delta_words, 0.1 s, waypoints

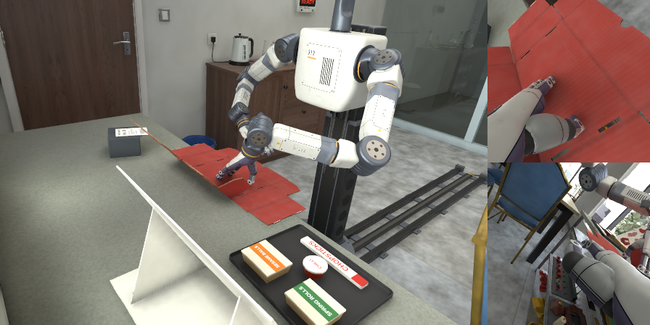R 97 603 1292, 17 93 -34, 43 -38 -82, 40, tips 52 93 68, 27 143 97, 4 153 102, -18 145 97, -40 123 85. L 42 556 951, 14 97 -20, 61 -24 -75, 77, tips 32 -61 113, 27 -147 93, 4 -160 94, -18 -144 98, -40 -123 85. Base. Camera 1366, 3 44 90, 100 -6 0

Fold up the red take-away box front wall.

R left 1 near 2 tipaway 0 open 1t500501500r500500500l500500500 L right 6 down 15 near 5 tipnear 2 ccw 1 tipright 3 close 15t500501501i500499499m499511513r501509508l500500500 B499500500
